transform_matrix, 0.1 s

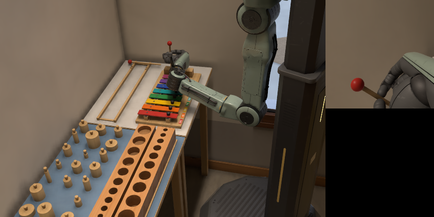R 601 -140 870, 96 -29 -7, -29 -95 -11, 0, tips 22 43 128, 25 66 130, 8 54 76, -13 52 68. Base. Camera -510 1148 1814, 54 -59 -60, -77 -63 -8
matrix: 0.030 -0.292 0.956 0.601 -0.126 -0.950 -0.286 -0.140 0.992 -0.112 -0.066 0.870; gripper: 0.000; thumb: 0.022 0.043 0.128; index: 0.025 0.066 0.130; middle: 0.008 0.054 0.076; ring: -0.013 0.052 0.068
base: 0.000 0.000 0.000

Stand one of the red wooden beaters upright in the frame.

matrix: 0.030 -0.292 0.956 0.601 -0.126 -0.950 -0.286 -0.139 0.992 -0.112 -0.066 0.869; thumb: 0.022 0.041 0.128; index: 0.025 0.067 0.130
